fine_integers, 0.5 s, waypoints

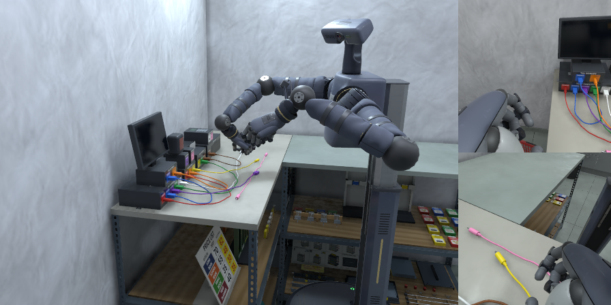R 483 -237 78, 10 -49 -86, -100 -4 -9, 13, tips 17 27 106, 18 67 108, 6 43 74, -10 40 66, -22 39 59. L 399 360 289, 17 -47 -86, -94 -34 0, 15, tips 17 -26 106, 17 -69 108, 6 -43 74, -10 -40 66, -21 -40 59. Base. Camera 356 1632 636, 10 -95 -29, -99 -10 0
48334,-23698,7818,19778,-19521,6218,1279,1697,2719,10648,1753,6663,10797,633,4333,7371,-970,3975,6615,-2158,3945,5947,39932,36044,28854,22704,-15931,6101,1528,1676,-2574,10601,1709,-6883,10795,602,-4323,7440,-1007,-4017,6604,-2132,-3957,5937,0,0,0

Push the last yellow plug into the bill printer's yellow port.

44740,-28704,7491,15653,-22009,4518,1276,1708,2685,10669,1750,6663,10791,634,4321,7365,-976,3977,6628,-2155,3960,5908,39932,36026,28882,22708,-15933,6101,1535,1671,-2570,10601,1668,-6898,10784,602,-4317,7456,-1010,-4022,6620,-2104,-3958,5937,15,0,1
